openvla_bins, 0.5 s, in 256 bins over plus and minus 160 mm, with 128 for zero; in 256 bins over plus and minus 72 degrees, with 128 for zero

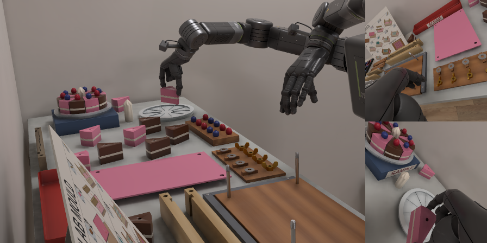R -38 -108 1687, 3 95 32, -62 -24 75, 43, tips 15 7 124, 15 85 126, 6 45 63, -10 42 56, -22 42 51. L 291 -45 1247, 7 96 28, 76 -23 60, 96, tips 15 12 123, 21 -106 124, 4 -106 125, -13 -107 122, -28 -104 102. Base. Camera 1337, -7 -96 -28

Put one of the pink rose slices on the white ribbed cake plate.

112 102 224 135 180 144 75 128 128 128 128 128 128 128 128 128 128 128 128 128 128 128 128 128 128 128 128 128 255 128 128 128 128 128 128 128 128 128 128 128 128 128 128 128 128 128 128
